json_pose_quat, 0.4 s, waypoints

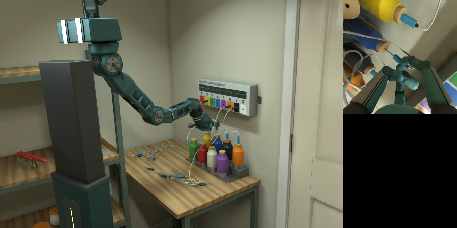R 722 -151 247, 87 -20 -44, 43 -10 90, 19, tips 0 29 106, 11 6 152, -10 6 152. Base. Camera -727 -948 755, 77 59 -25, 60 -80 -5
{"arm": {"position": [0.722, -0.151, 0.247], "rotation": [0.412, 0.664, 0.529, 0.330], "gripper": 0.019, "thumb": [0.000, 0.029, 0.106], "index": [0.011, 0.006, 0.152], "middle": [-0.010, 0.006, 0.152]}, "base": [0.000, 0.000, 0.000]}

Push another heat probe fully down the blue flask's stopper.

{"arm": {"position": [0.722, -0.150, 0.239], "rotation": [0.412, 0.665, 0.530, 0.327], "gripper": 0.004, "thumb": [0.000, 0.029, 0.107], "index": [-0.008, -0.005, 0.141], "middle": [0.008, -0.005, 0.140]}, "base": [0.000, 0.000, -0.001]}
